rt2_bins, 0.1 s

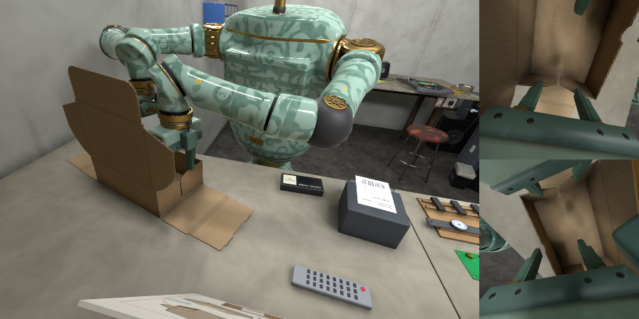R 479 -115 116, 1 12 -99, 100 -8 0, 70. L 510 -1 86, 0 -1 -100, -100 -4 0, 61. Base. Camera 818 359 414, -72 -46 -53, -57 82 6

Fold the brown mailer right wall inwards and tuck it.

0 132 112 129 126 128 104 187 128 128 128 128 128 128 110 128 128 128
